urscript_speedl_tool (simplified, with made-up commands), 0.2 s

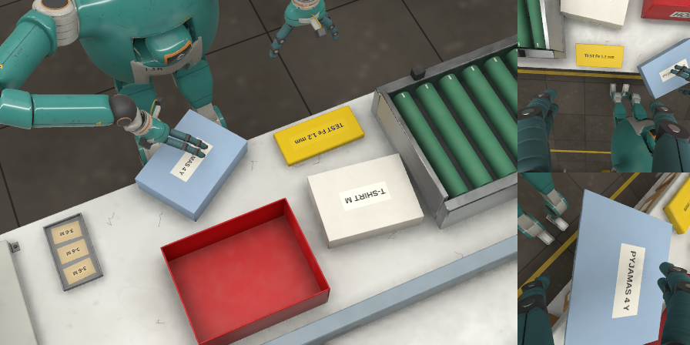R -248 1701 935, 42 90 9, 86 -37 -34, 126, tips 0 -84 140, 12 83 141, -12 83 141. L 70 1426 1052, 0 100 0, -92 0 -39, 126, tips 0 75 145, 12 -74 147, -12 -74 147. Camera 1767, -2 89 45, 100 2 0

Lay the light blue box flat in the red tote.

right: speedl(in_tool([0.030, -0.097, -0.021, -0.85, 0.50, -0.29]), a=5)
right: rq_move(0)
right: set_thumb([0.000, 0.038, 0.016])
right: set_index([0.000, -0.025, 0.010])
right: set_middle([0.000, -0.025, 0.010])
left: speedl(in_tool([0.000, 0.000, 0.000, 0.00, 0.00, 0.00]), a=5)
left: rq_move(0)
left: set_thumb([0.000, 0.000, 0.000])
left: set_index([0.000, 0.000, 0.000])
left: set_middle([0.000, 0.000, 0.000])
